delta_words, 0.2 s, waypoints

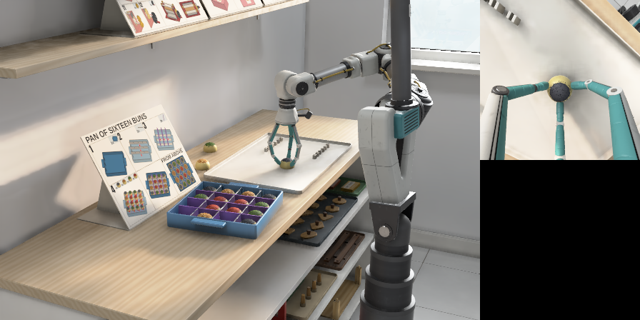R 163 793 2280, 0 100 0, -34 0 -94, 42, tips 0 -30 199, 25 15 199, -20 12 199. Base. Camera 821, 0 33 95, 100 0 0

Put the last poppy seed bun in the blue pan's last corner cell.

R up 3 close 15t500506499i492495498m507495498 B500500500
